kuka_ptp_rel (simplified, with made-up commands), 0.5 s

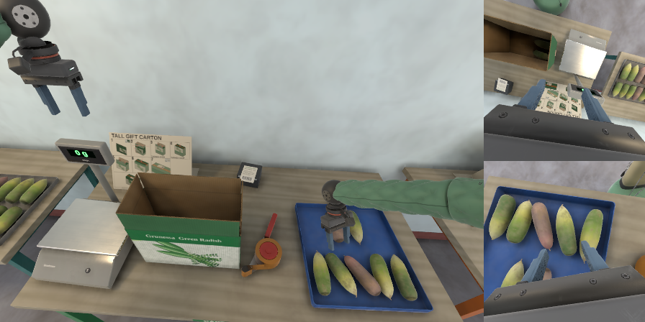R joints 74 74 -117 86 92 -78 6, 506 -708 136, -52 -4 -85, -10 99 1, 64. L joints 91 28 -81 87 93 -103 40, 851 55 618, -7 3 -100, 34 94 0, 70. Torso joints 920. Base. Camera 235 -224 915, 70 -23 -68, -29 -96 2

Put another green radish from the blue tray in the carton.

R: PTP_REL {A1 -0.49, A2 -0.30, A3 -0.04, A4 -0.93, A5 0.23, A6 0.04, A7 0.05}
